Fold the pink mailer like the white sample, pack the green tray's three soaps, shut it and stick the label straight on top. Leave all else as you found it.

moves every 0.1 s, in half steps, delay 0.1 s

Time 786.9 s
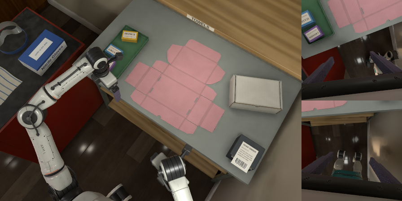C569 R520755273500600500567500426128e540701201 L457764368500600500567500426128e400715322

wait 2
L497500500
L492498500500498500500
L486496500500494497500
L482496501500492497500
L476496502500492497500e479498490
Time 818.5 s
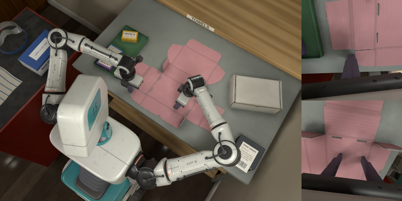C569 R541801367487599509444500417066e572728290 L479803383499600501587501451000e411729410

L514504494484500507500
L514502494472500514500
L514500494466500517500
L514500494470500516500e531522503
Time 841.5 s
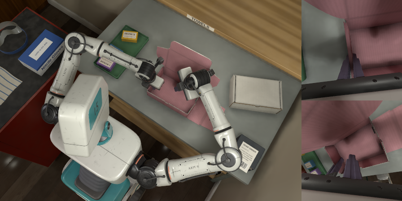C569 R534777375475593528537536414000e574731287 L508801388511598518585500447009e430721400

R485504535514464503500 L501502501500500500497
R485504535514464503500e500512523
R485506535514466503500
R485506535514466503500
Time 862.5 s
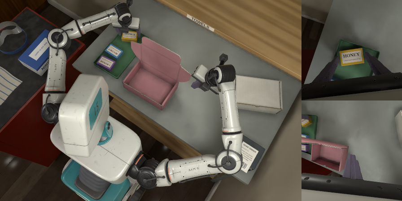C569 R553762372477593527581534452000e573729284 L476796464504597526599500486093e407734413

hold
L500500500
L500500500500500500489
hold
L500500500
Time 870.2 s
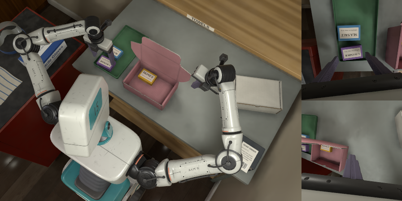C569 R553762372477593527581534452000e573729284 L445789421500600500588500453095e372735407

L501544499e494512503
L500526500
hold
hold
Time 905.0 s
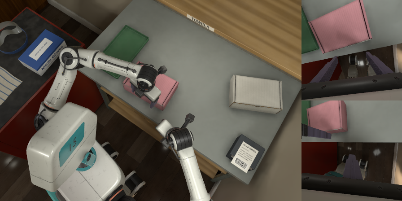C569 R517765318483593531568534436000e547726227 L496771360491599509574512434099e431714378

R508488491504508501534 L499502527496498496460
R518474482510516501500 L497504554493494490460
R527462473516524501500 L496506578490490487460
R534454466518530504500 L496506592489490486500
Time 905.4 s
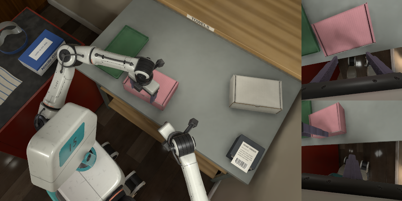C569 R521761314486591539561539431007e546728220 L495772370497600504577504437087e425717385

R537452463521530504500 L495508602487490484460
R538458462520530503500 L495508602486488483460e449528540
R541470459520530503500 L495508602489488483460
R545480457521530504500 L496506598489490483460
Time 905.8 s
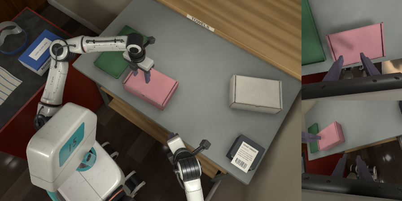C569 R529752306494583556543553426034e543736206 L494773392510599494582488444045e414724394

R549494453521530504500 L498506579490492487460
R551508449523528503500 L499504558494492492477
R556522443524528501500 L500500531499496496500
R561534442524528501500
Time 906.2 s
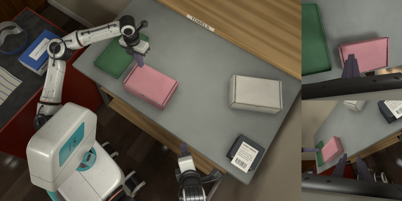C569 R541753295506571570525567430034e537754191 L493774405517598489583479449000e411728397

R563544442524526501500
R565550443524526501500e433616451
R569550450524528501500e433606468
R573548460523528503500e435588478
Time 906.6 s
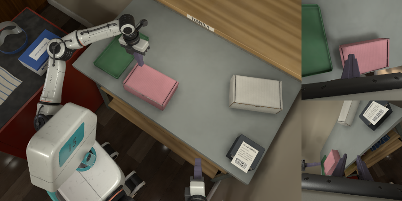C569 R555763283521557580511580440034e523778180 L493774405517598489583479449000e411728397

R578546470521528504500e441564483
R583540478521530504500e452548489
R586536490521532507500e467530493
R589534498521532507500e480518497
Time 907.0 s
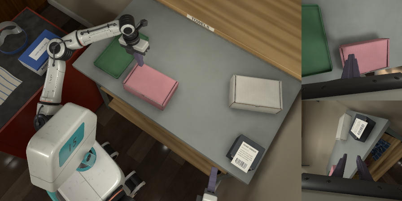C569 R573772279536544582495589454034e513789177 L493774405517598489583480449000e411728397

R591532502520530506500
R591528505518530507500
R574522505514526506500
R554516505511518503500
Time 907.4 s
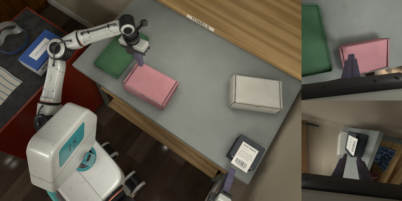C569 R592778280551536578482593468034e513788177 L493774405517598489583480449000e411728397

R528508503507510501500
hold
hold
R516504507e514496506
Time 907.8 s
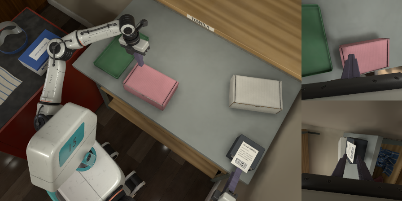C569 R595779280554534577481594472034e513788177 L493774405517598489583480449000e411728397

R531508517e527486510
R535512524e530476507
R530512527500502500500e530476510
R521514527e525476508
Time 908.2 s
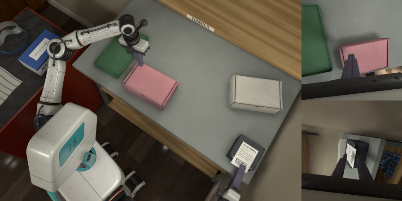C569 R602782285555534577480594472034e520783179 L493774405517598489583480449000e411728397

R517508523500500500466e521470504
R510504513
R503496506 L500500500
R500496500
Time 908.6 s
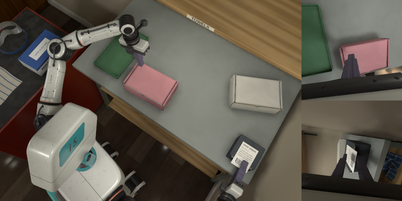C569 R604783288555534577480594472034e523779179 L493774405517598489583480449000e411729397

hold
R500500500
hold
hold
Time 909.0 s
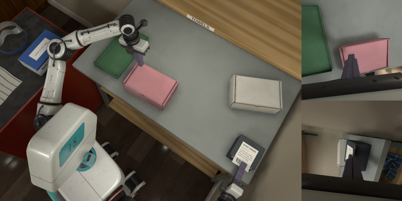C569 R604782288555534576480594472000e523779179 L493774405517598489583480449000e411729397

hold
R501472504
R504440507
R501414513
R494406520
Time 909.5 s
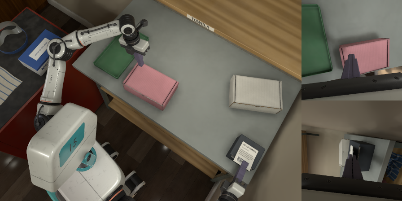C569 R605774289554534576480594472000e526775181 L493774405517598489583480449000e411729397

R468430541
R439466564
R424490574500498500500
R418498577
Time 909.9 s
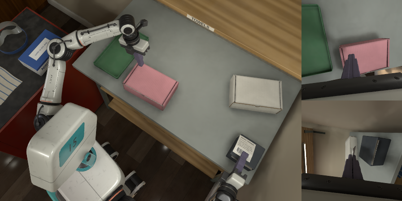C569 R595762300554535576480594472000e532767185 L493774405517598489583480449000e411729397

R418502577501498499500
R418502577
R420502575501496501500e533436544
R418502577
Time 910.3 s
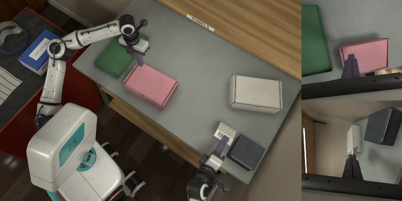C569 R577762316554534577481594472000e539755192 L493774405517598489583480449000e411728397

R420500575
R418506577
R418502577500498500500e527416595
R418502577500496500500e517420605
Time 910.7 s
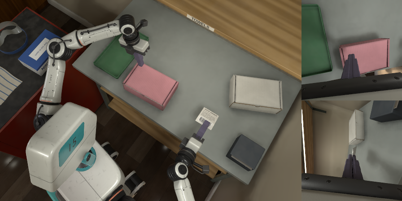C569 R560762332553534578481594472000e546737211 L493774405517598489583480449000e411728397

R420502575e510428615
R420502575e502436623
R417502575501498501500e491444626
R418502577500496500500e481454625
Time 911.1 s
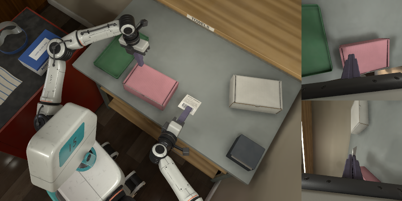C569 R542763349552534579482594471000e546723237 L493774405517598489583480449000e411728397

R418502577500496500500e472462622
R418502577e464472619
R417502575e455478613
R417502575500496500500e448484603
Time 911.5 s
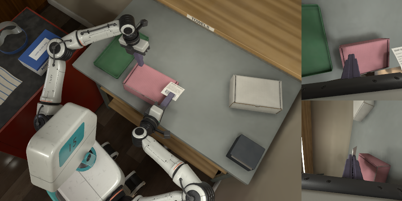C569 R524763365550534579482594471000e538716264 L493774405517598489583480449000e411728397

R420502575
R424504571
R441516554500498500500
R463524534
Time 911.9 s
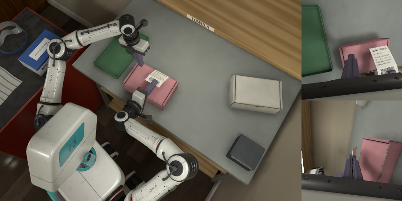C569 R507764381549534580482594471000e526716283 L493774405517598489583480449000e411728397

R486518514
hold
hold
R500500500
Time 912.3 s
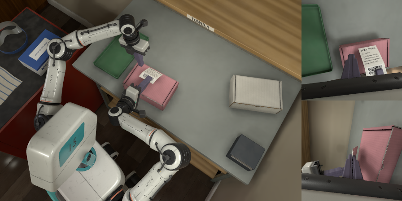C569 R503767384549534580482594471000e525717286 L493774405517598489583480449000e411728397

R500502500
R503510497
R506520491
R501526487
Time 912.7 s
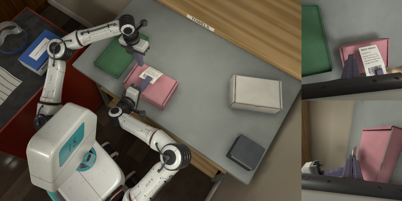C569 R504769383549534580482594471000e526718286 L493774405517598489583480449000e411728397

R494530486e494504509 L503500497
R490532484 L516502490
R491530486 L534506483503500503500
R494530489 L552510473503500506500e556490477
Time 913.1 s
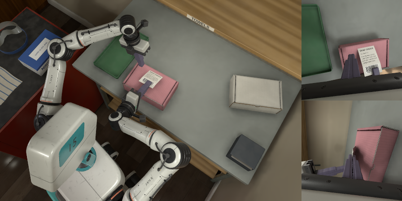C569 R503775380549534580483594471000e525719288 L495775404517598489583480449000e415728396

R494526492 L562512466504500507500
R496522493 L559518466507500510500
R499516496 L551524469510500513500
R499510499 L528524480510500513500
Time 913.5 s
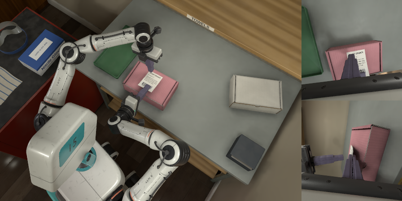C569 R502780378549534580483594471000e525722290 L508778397510599493585488448000e431727389

L507520490507500510500
L497512497503500506500
L500504500501500501500
hold
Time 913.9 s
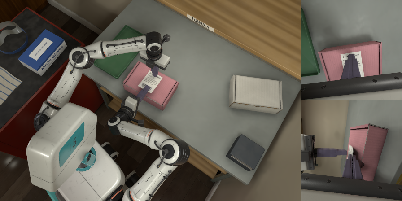C569 R501781378549534580482594471000e525722290 L510782395503600497585496448000e435728387

hold
L497512497
L497524494501500501500
L497528497
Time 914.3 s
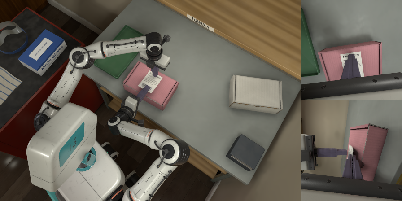C569 R501781378549534580482594471000e525722290 L510783395504600498585496447000e434729388

R501500501500502500516 L499522499
hold
L500516500
R501502499500500500500
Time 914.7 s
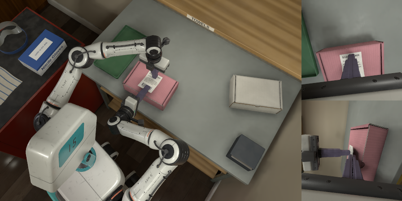C569 R501781378549534580482594471000e525722290 L510785394504600499585496448000e434729388

hold
hold
hold
hold
